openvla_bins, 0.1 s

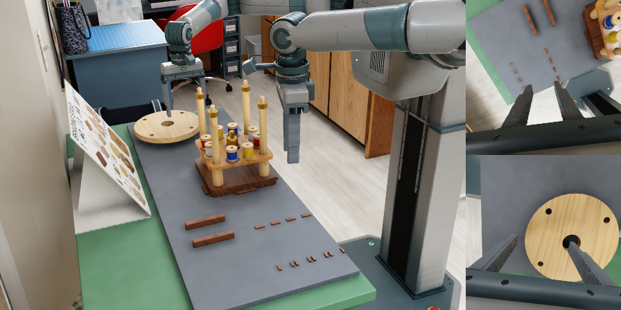R -156 -152 1676, 5 88 48, -95 19 -26, 108. L 126 -8 1081, 5 87 49, -5 -48 87, 45. Base. Camera 749, -5 -88 -48

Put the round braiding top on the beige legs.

128 128 128 128 128 128 215 130 133 125 128 128 128 90 128 128 128
